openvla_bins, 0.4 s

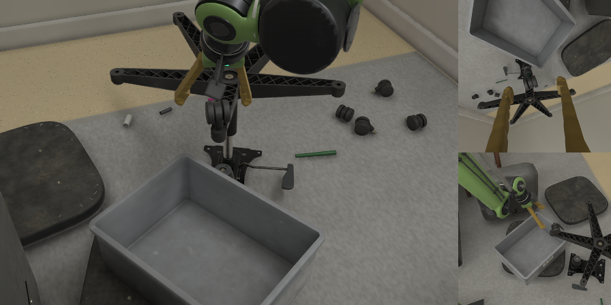R -27 -94 877, -12 36 93, -99 0 -13, 96. Camera 981, 1 -75 -66

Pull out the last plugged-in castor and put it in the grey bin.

127 131 136 150 125 114 255
